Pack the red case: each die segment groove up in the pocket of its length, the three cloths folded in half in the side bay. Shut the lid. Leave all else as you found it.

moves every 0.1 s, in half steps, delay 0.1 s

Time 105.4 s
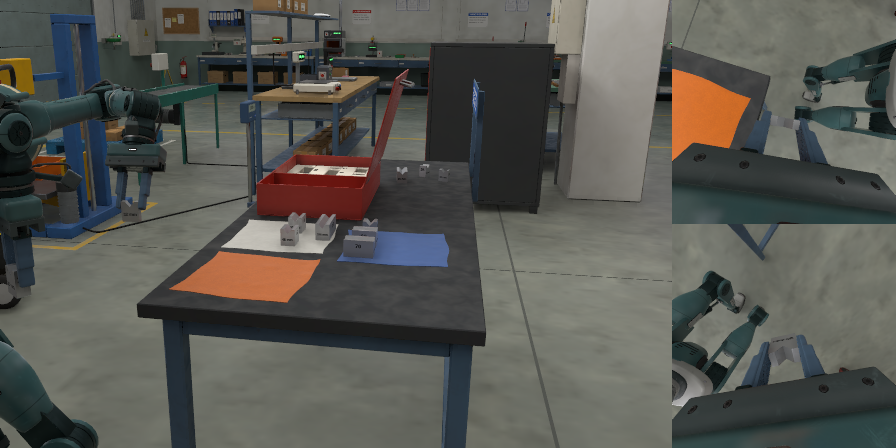C516 R384586475500600500568500427036e349529408 L396585571494588453401500511035e359540660

B498517486
B498516487
B498514488
B499512489
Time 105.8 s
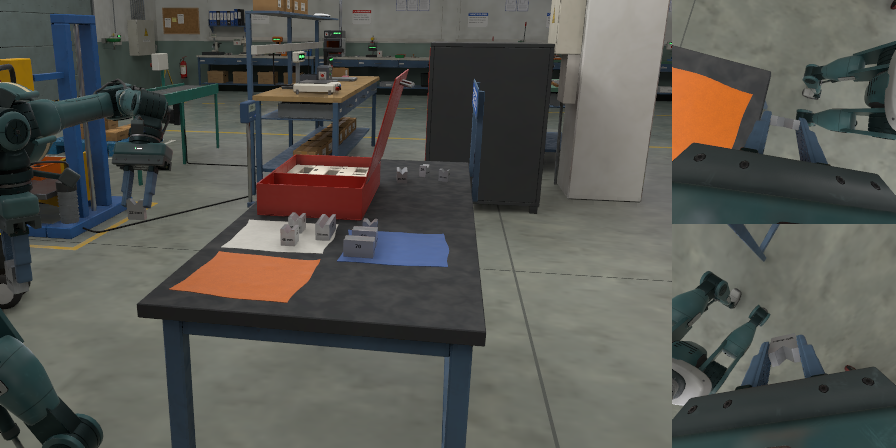C516 R382586479500600500565500424036e343529414 L397585574492588454401500516035e364540665

B499511491
B499510492
B499508493
B499506495
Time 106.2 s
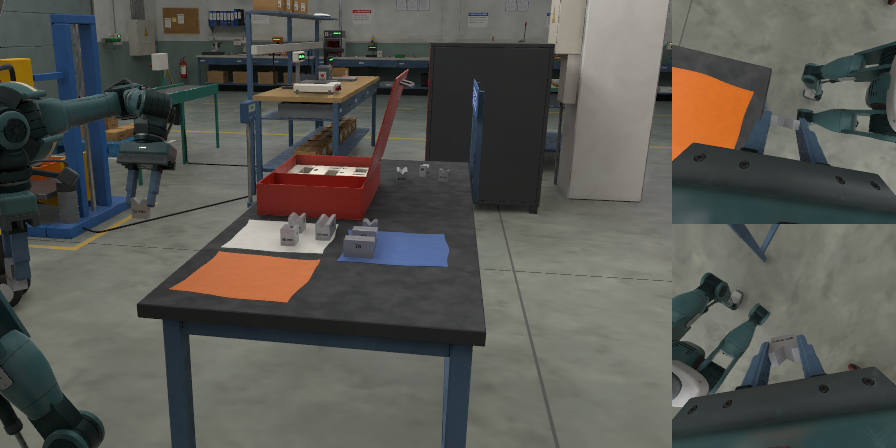C516 R380586482500600500563500422036e340529418 L399585577491588454402500518035e368540668

B500505496
B500504497
hold
hold
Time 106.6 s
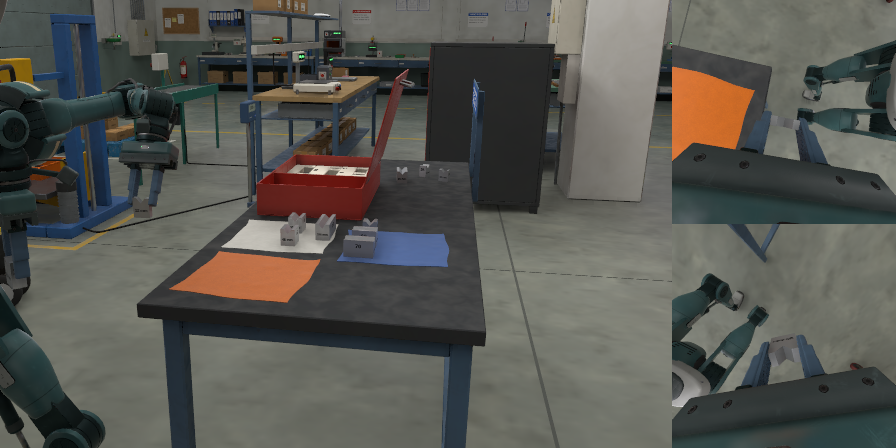C516 R380586483500600500562500422035e339529420 L399585578491588454402500520035e370540670

B500501500
B500503500
B500506500
B500508500
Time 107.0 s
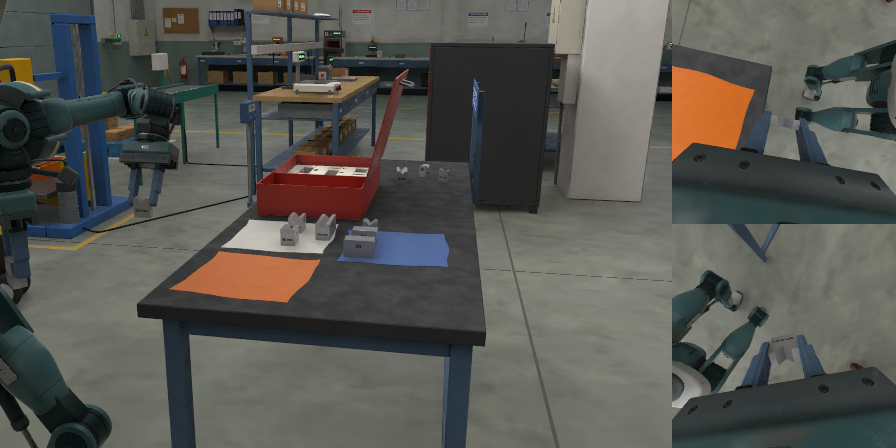C516 R380586484500600500562500422035e339529420 L399585578491588454402500520035e370540670

B500509500
B500511500
B500513500
B501514499
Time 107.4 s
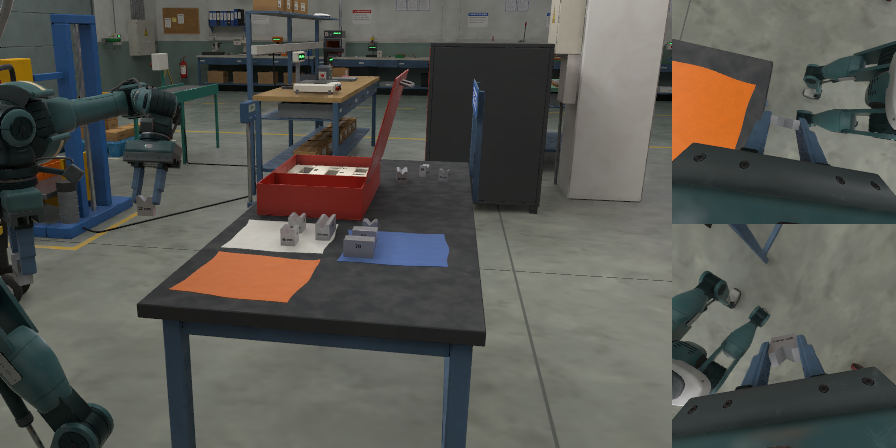C516 R380586488500600500562500422035e339529424 L400585582491588454402500520035e371540674

B501516499
B501518500
B500520500
B500522500
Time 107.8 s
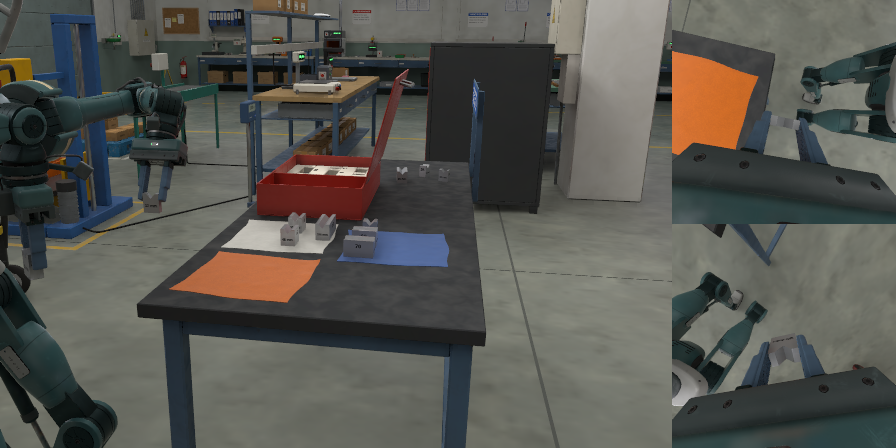C516 R382586494500600500562500421035e341529431 L402585588490588454402500520035e373540681

B500523500
B501524500
B501526500
B501528500
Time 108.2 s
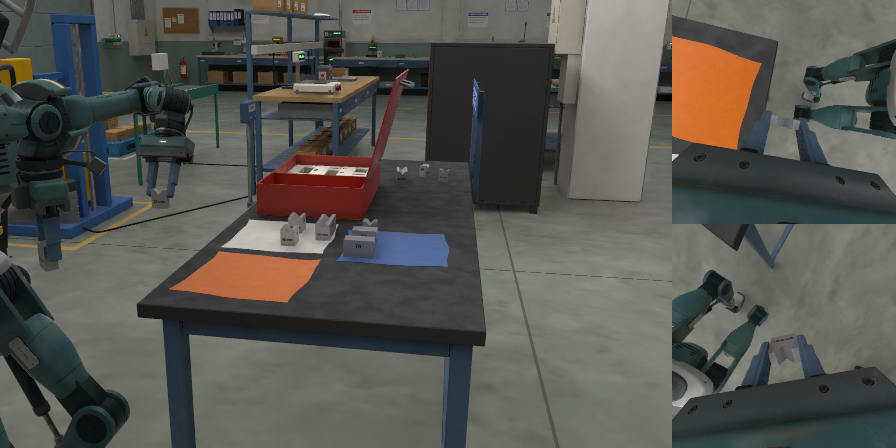C516 R384586504500600500562500421035e343529440 L404585598490588454402500520035e375540690

B501529500
B501530499
B501532499
B501533500
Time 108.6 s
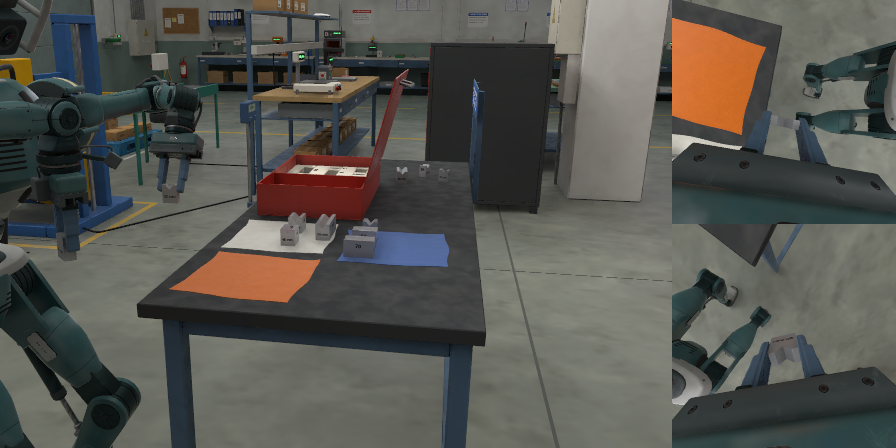C516 R387586516500600500562500421035e346529452 L407585610490588454402500520035e378540702

B501534500
B501535500
B501536499
B501537499
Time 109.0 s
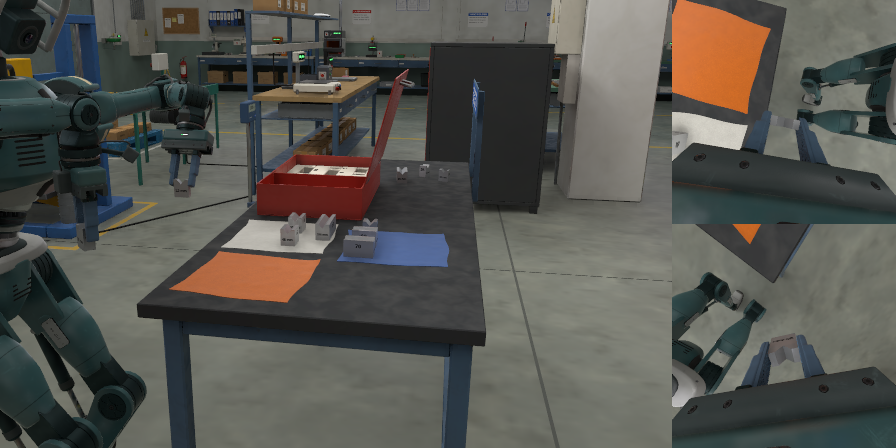C516 R390586530500600500562500421035e349529466 L410585624490588454402500520035e382540716

B501538500
B500539500
B501540500
B501540499
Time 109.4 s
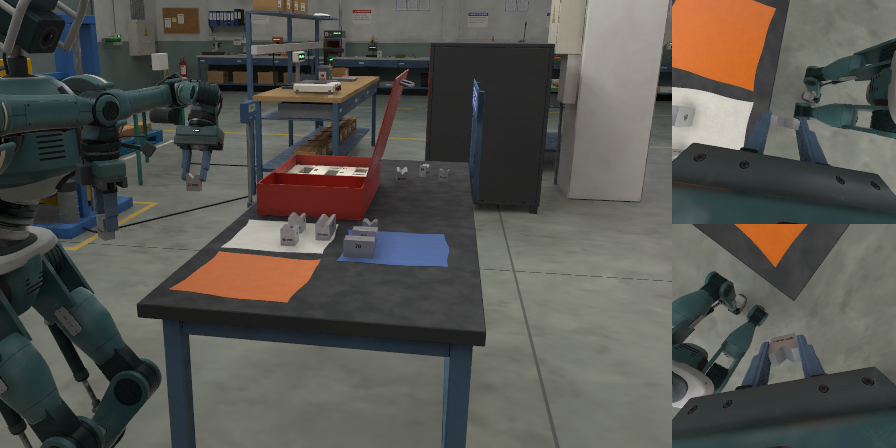C516 R394586545500600500562500421035e353529482 L414585639490588454402500520035e385540732

B501540500
B501541500
B501542500
B501542499
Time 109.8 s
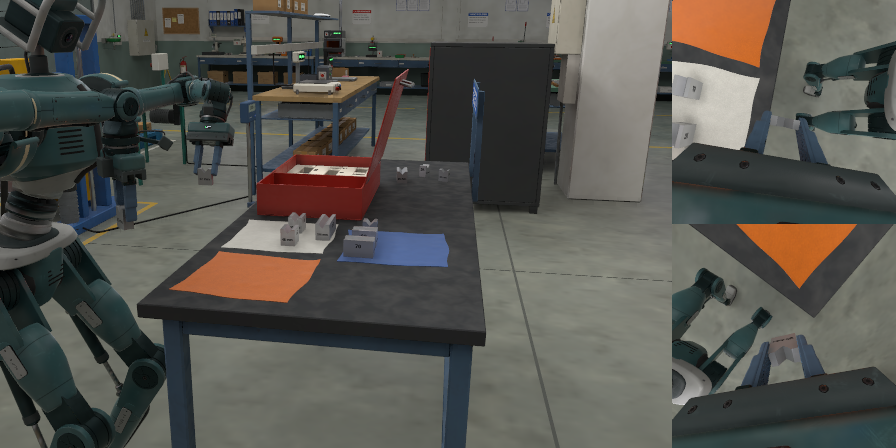C516 R398586562500600500562500421035e357529499 L418585656490588454402500520035e390540749

B501541499
B501541499
B501542500
B501542500
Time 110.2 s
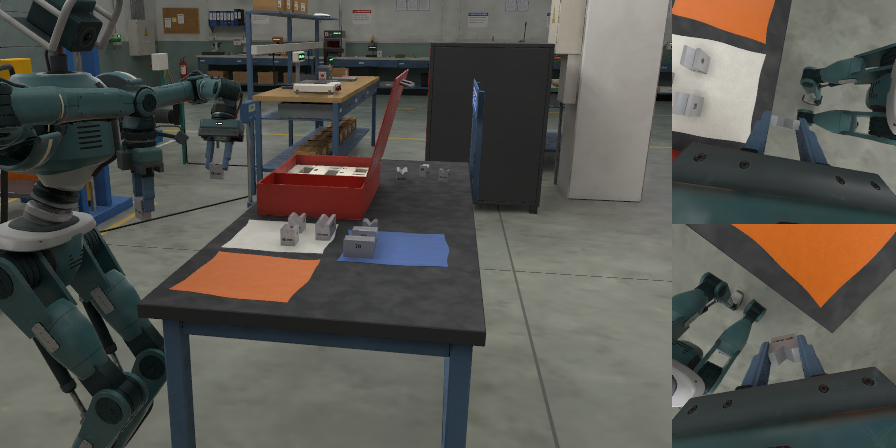C516 R402586579500600500561500421035e360529516 L422585673490588454402500521035e394540766

B501541500
B501541499
B501541499
B501540500
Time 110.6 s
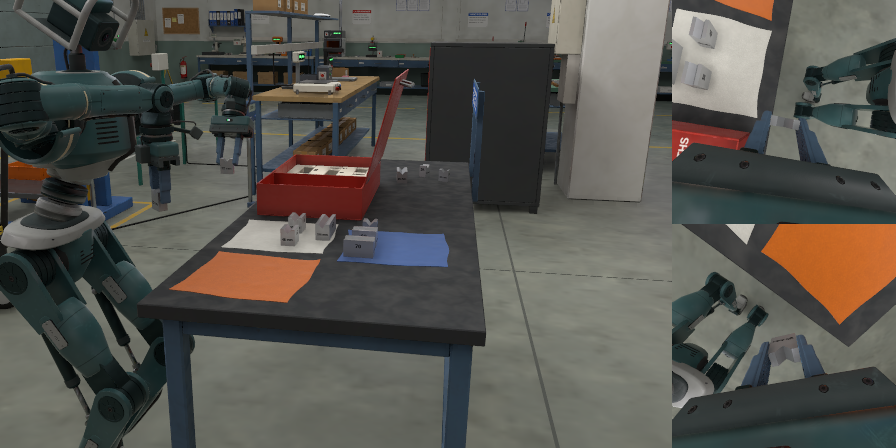C516 R406586594500600500561500421035e364529533 L426585689490588454402500521035e398540783

B501539500
B501539500
B501539500
B501538500
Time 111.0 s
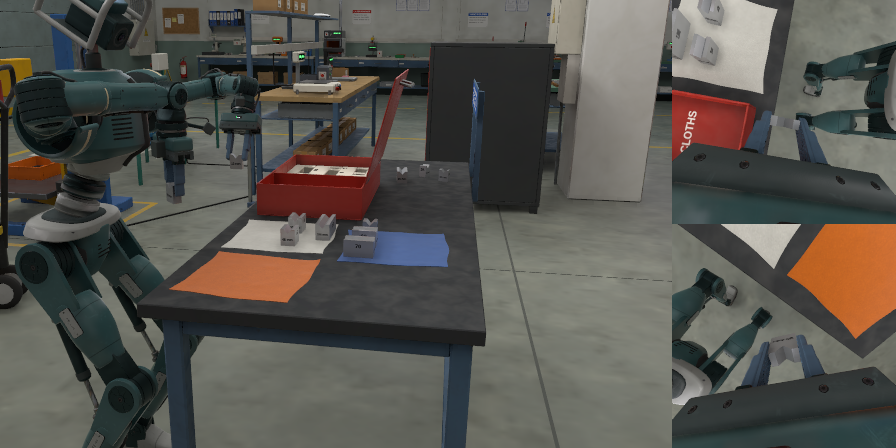C516 R410586613500600500561500421035e368529550 L431585707490588454402500521035e402540800

B501536499
B501535499
B501535500
B501534500
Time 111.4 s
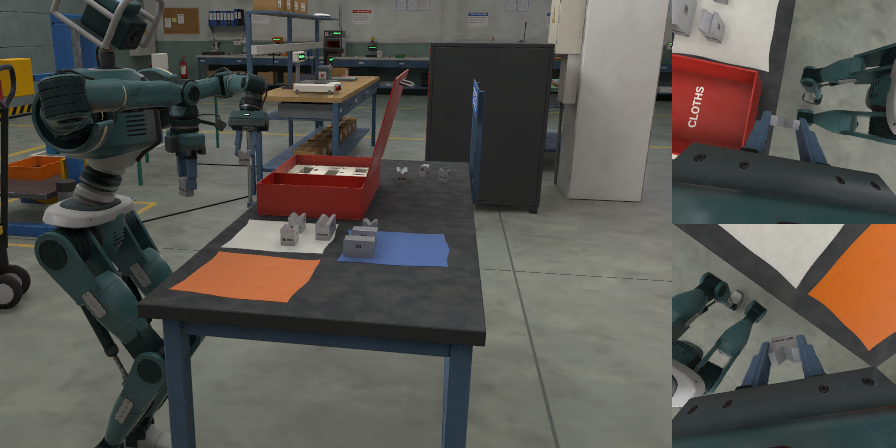C516 R414586628500600500561500421035e372529565 L434585722490588454402500521035e406540815

B501532500
B501531499
B501530499
B501528500
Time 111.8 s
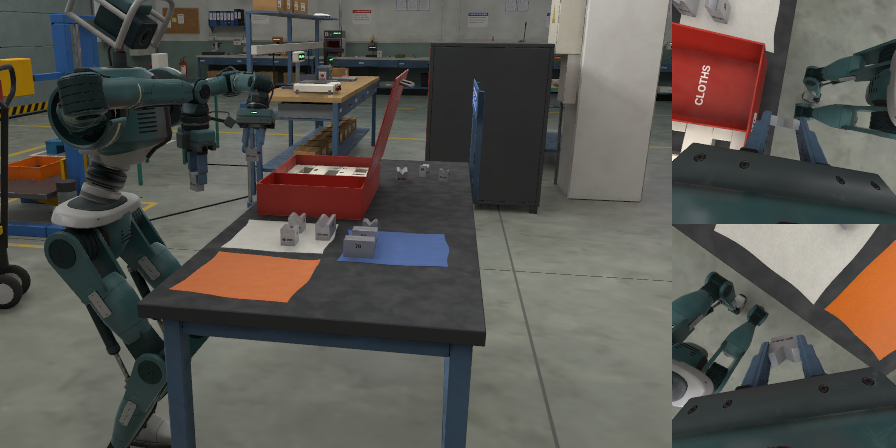C516 R417586642500600500561500421035e375529579 L438585736490588454402500521035e410540828

B501526500
B500525500
B500524500
B501523500
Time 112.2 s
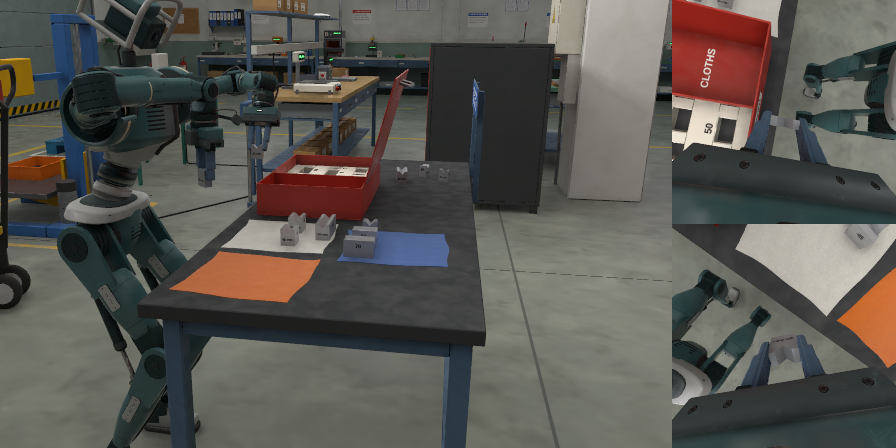C516 R420586653500600500561500421035e378529590 L441585747490588454402500521035e413540839

B501521500
B501519500
B500517500
B500515499
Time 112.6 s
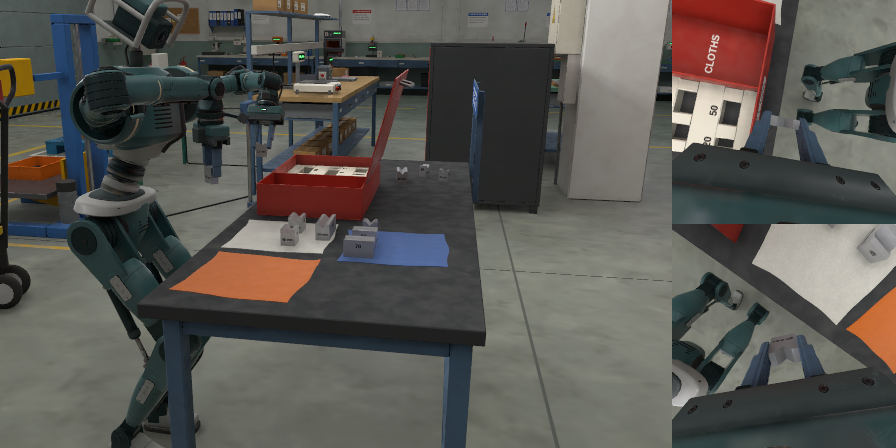C516 R422586662500600500561500421035e380529599 L443585756490588454402500521035e415540848

B500513499
B500512500
B500510500
B501508500
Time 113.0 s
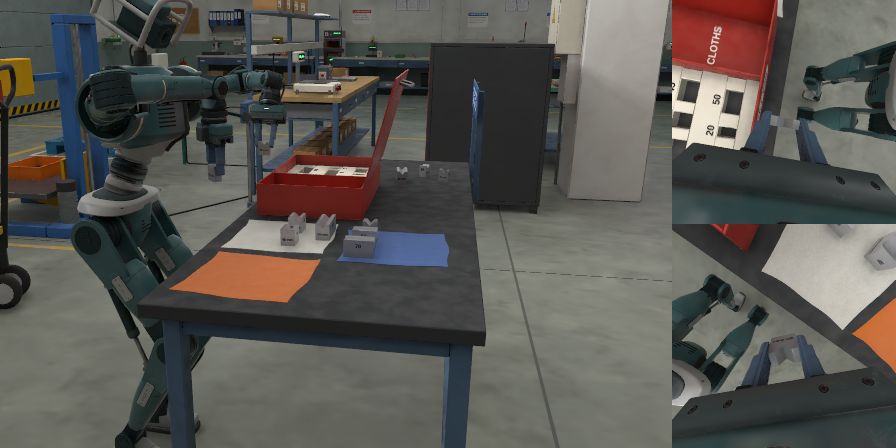C516 R423586667500600500561500421035e381529604 L444585761490588454402500521035e416540854

B501506500
B500504500
hold
hold
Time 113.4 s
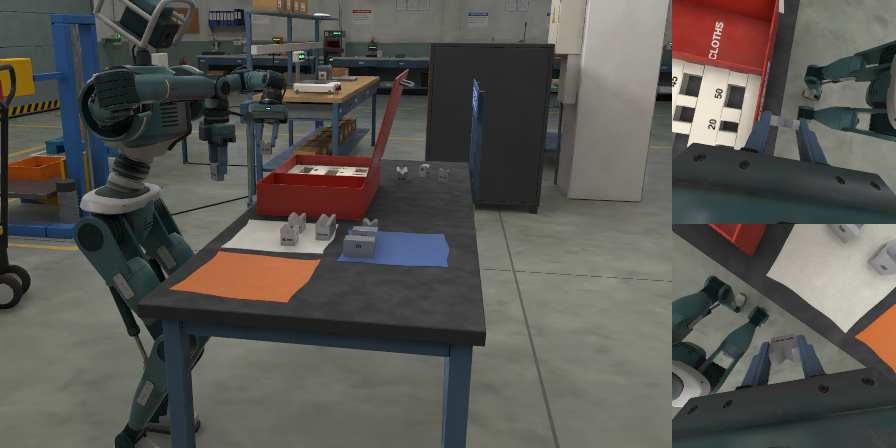C516 R424586670500600500561500421035e382529607 L445585764490588454402500521035e417540857

hold
hold
hold
hold
B500502498
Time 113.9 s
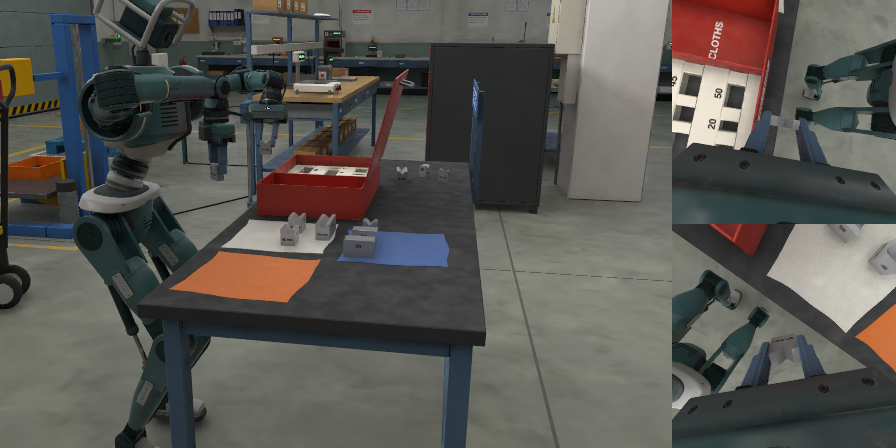C516 R424586670500600500561500421035e382529607 L445585764490588454402500521035e417540857

B500506495
B501510491
B501514487
B501518484
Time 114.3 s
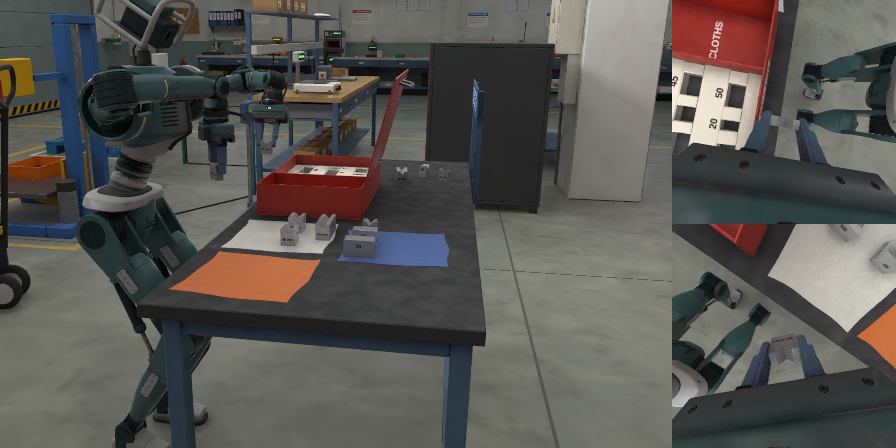C516 R423586671500600500560500420035e381529609 L446585765489588454403500522035e419540858

B501522481
B502525477
B502528474
B502531472
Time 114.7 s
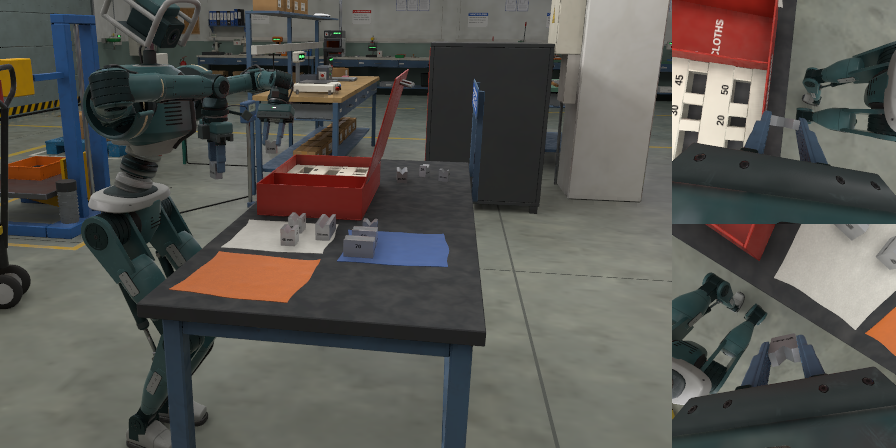C516 R422586676500600500555500417035e376529616 L450585768487588455404500528035e429540863

B502533470
B502535468
B503537467
B503538466
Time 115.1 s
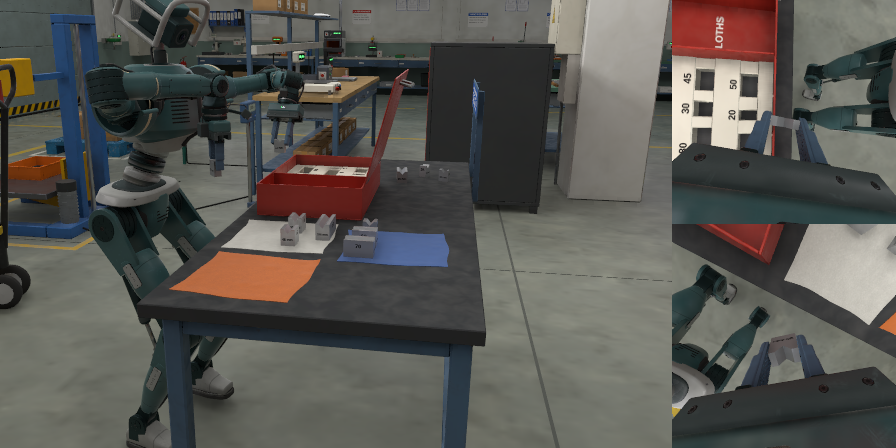C516 R421586684500600500548500412035e369529628 L456585773483588456407500536035e444540869

B503539465
B503539464
B503539465
B503538466
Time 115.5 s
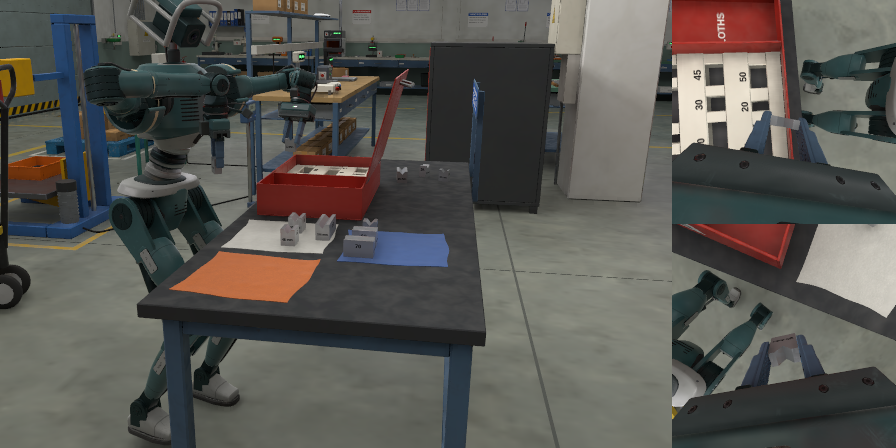C516 R420586692500600500540500408035e363529643 L464585777479588458411500545035e462540875

B503536467
B503535468
B502533469
B502531471
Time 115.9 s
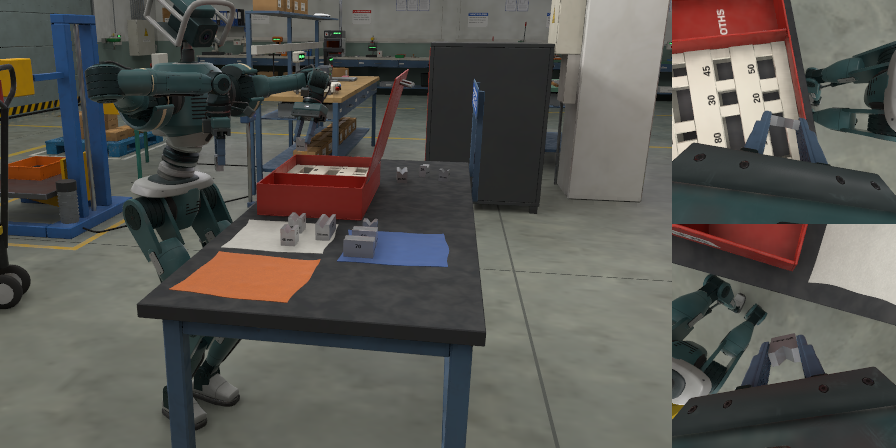C516 R420586701500600500529500404035e359529657 L473585782474588461416500554035e480540878

B502528475
B502525478
B501522480
B501518483
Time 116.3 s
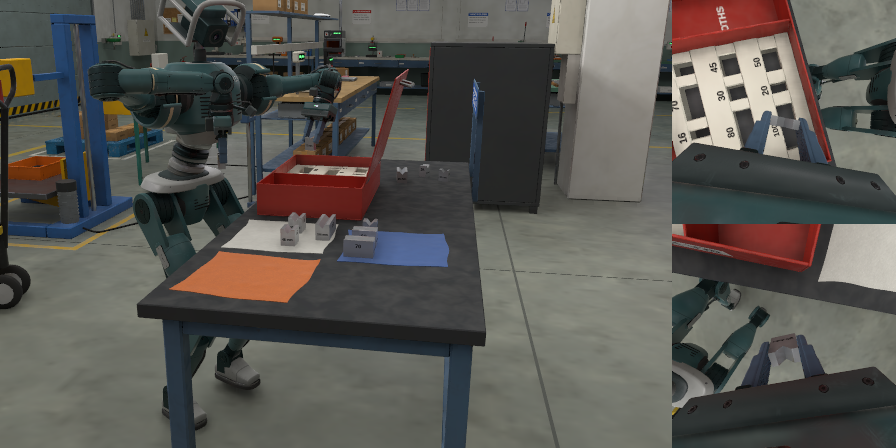C516 R421586708500600500521500402035e356529669 L480585784471588463421500561035e495540880

B501514487
B501510491
B500506495
hold
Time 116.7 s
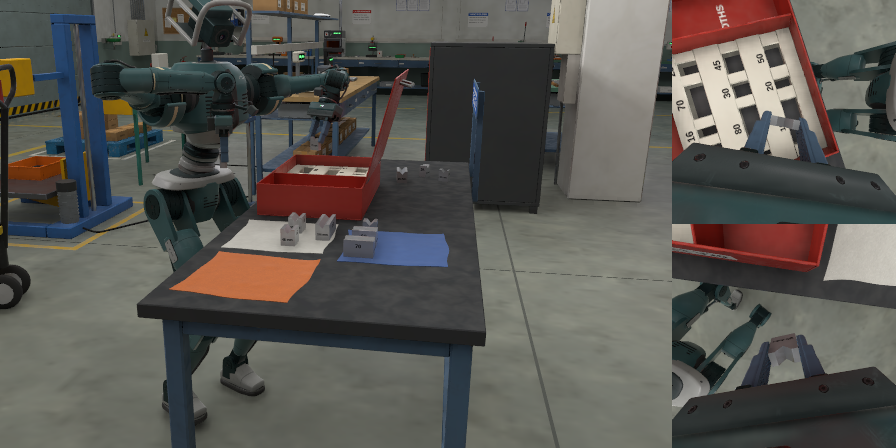C516 R422586711500600500518500402035e355529675 L484585785470588464423500564035e502540880

hold
hold
hold
hold
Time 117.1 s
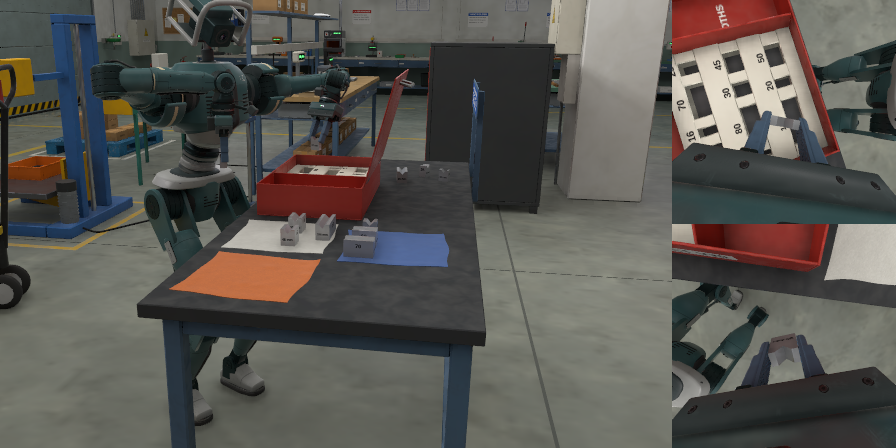C516 R422586712500600500517500401035e355529676 L484585785470588464423500564035e503540880

L508504506500492500500
L519508511500484500500
L530514520500474500500
L538516523500466500500
